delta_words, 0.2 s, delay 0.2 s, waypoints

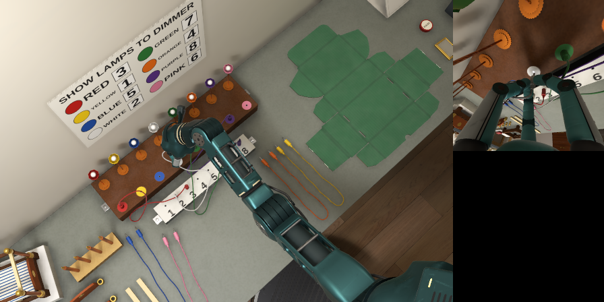R -156 1333 395, -20 97 -15, 85 9 -52, 4, tips 0 -4 152, 16 9 152, -7 4 152. Base. Camera 2211, 0 96 30, 100 0 0

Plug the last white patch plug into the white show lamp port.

R left 4 down 7 away 2 tipnear 4 cw 5 tipright 3 open 17t500524484i473484481m529483476 B500500500
